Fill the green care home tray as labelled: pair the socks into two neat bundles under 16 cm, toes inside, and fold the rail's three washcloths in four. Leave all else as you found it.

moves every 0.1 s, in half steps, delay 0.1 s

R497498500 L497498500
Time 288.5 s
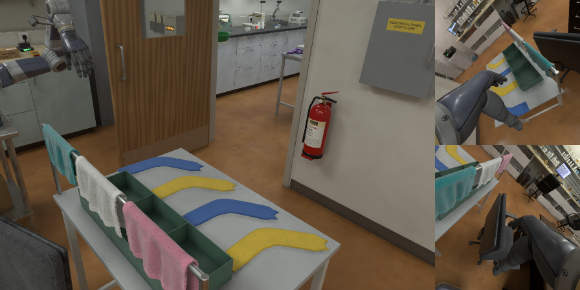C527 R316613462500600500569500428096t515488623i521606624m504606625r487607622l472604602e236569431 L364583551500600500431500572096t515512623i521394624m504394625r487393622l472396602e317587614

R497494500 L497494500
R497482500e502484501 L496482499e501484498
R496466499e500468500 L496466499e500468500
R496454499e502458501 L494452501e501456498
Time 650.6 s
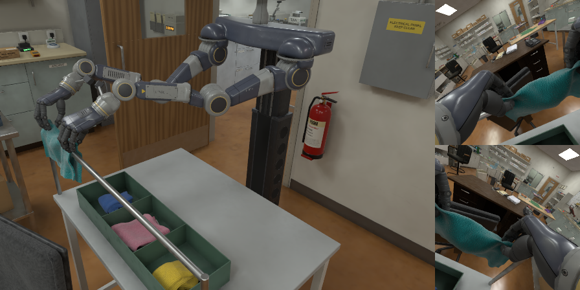C527 R358618501494594466431472433007t515534624i521553625m504558626r487557622l473553609e439607573 L388617469465594496569529566004t515466624i521448625m504446627r487443621l473446609e497593514

R500502500t501510497i500494498m501493497 L503504500t501489497i499507498r500501500
R503500502t501511497 Lt501488496i499508497m500507497l500501500
R505498504t501512496i500493498m500493497 L508502503t501486495i499509496m500507497
Rt501514495i499492497m500492497r501499500 L508500503t501485495i499509496m501508497r500501500
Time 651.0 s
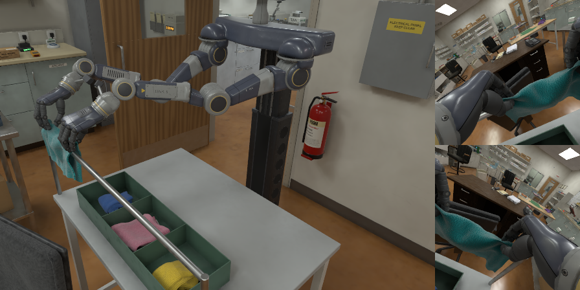C527 R357618501495594466431472433005t516534624i522553625m504557626r487556621l473553609e439607573 L388617469466594496569528566002t515465624i521449626m504448626r487444621l473447609e497592514

R504498501t501515495i499491497 L508500503t502484495i499510496m501508497r500502500l500501500
R504496501 L508498503
Rm501493497 L506498505
Rt501515495i498490496 Lt501484494i498511496m501509496r500502499l500501500
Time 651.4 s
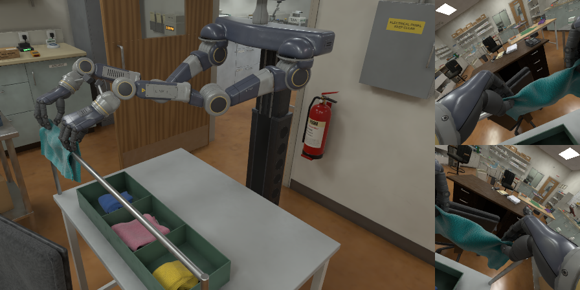C527 R358617501495594467431472433003t515535623i522553625m504554625r488556621l473553609e439606573 L388617469466594496569528566002t516465624i522448626m504448627r487445621l473448609e497592514

R504498501
hold
Lt502483494i499511496l500501500
hold
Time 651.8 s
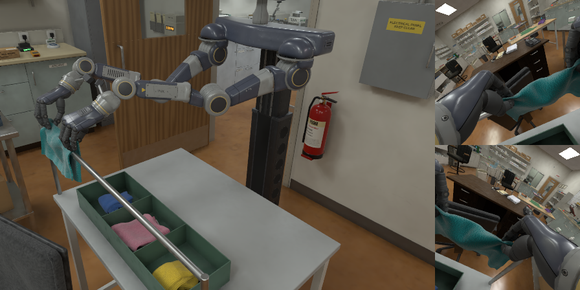C527 R358617501495594467431473433002t515536623i520553625m505553625r488555621l473553609e439606573 L388617469466594496569528566002t515465624i520449626m505449627r487447620l473449609e497592514

hold
Lt502482494i500511496m500509496l500501500
hold
hold
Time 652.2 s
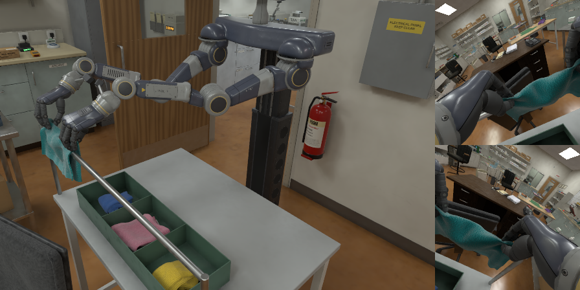C527 R358617501495594467431473433002t515536623i520553625m505553625r488555621l473553609e439606573 L388617469466594496569528566002t515466624i521450626m504449627r487447620l473450609e497592514

L506500502t501481494i498511496l500501500
hold
hold
Ll500501499
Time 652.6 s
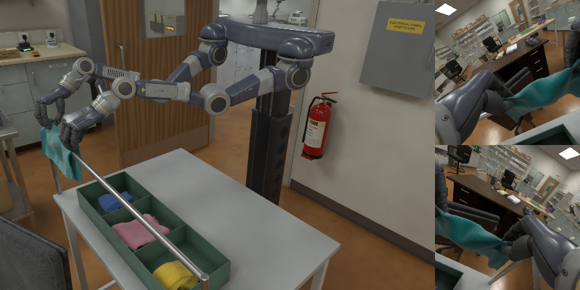C527 R358617501495594467431473433002t515536623i520553625m505553625r488555621l473553609e439606573 L388617469466594496569528566002t515466625i520449626m504449627r487447620l473451609e497592514

Li500512495
hold
hold
Ll500499500
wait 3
Ll500499500
hold
R503496502 L506498502
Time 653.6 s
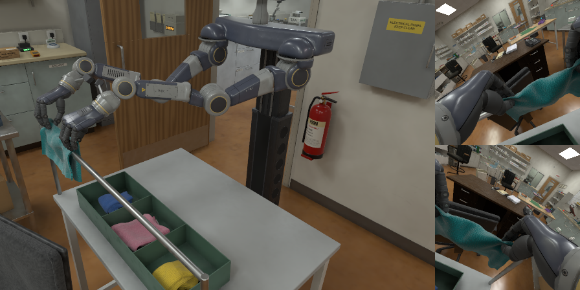C527 R358617501495594467431473433002t515536623i520553625m505553625r488555621l473553609e439606573 L388617469466594496569528566001t516465625i523449626m504449627r487447620l473450608e497592514

R503492502 L506494502l499499501
R503486502m500495498 L506488502
R505480504 L508480503
R505472506m500495498 L510470503m500509496l500501500
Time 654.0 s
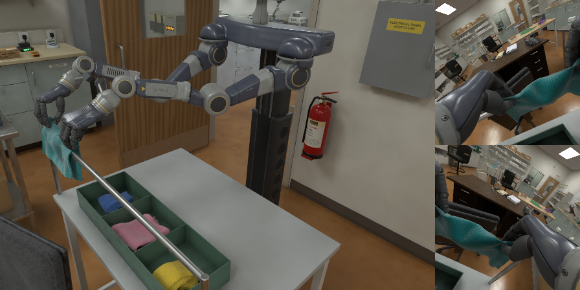C527 R358615501495594467431473433002t515536623i520553625m504553625r488555621l473553609e439606573 L388616469466594496570527566001t516465625i523449626m504449627r487447620l472449609e497592514

R507464508 L512464504
R510456510 L514458505
R514454511 L517454508t501481493l500501500
R518452513 L522450511
